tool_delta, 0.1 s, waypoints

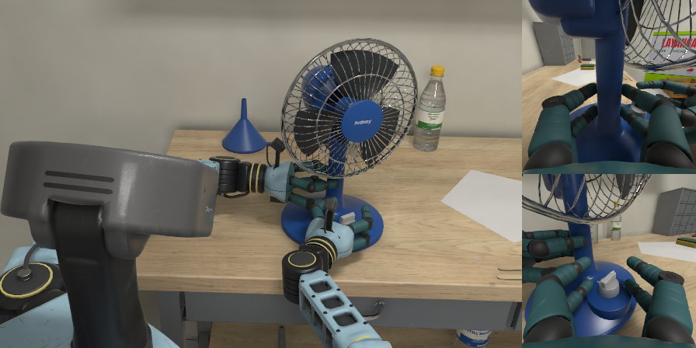R 174 615 939, 44 4 89, 90 0 -44, 47, tips 19 -31 131, 19 32 131, -19 31 131, -19 -31 131. L 151 592 1007, 99 2 -17, -17 0 -99, 26, tips 18 21 129, 19 -21 130, -19 -21 130, -19 21 130. Camera 681, 1 49 87, 100 -2 0

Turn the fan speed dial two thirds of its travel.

R502500499501500500499t500500500i500500500m500499500r500500500 L503500500500500500485t501475489i501538477m501538478r501462479
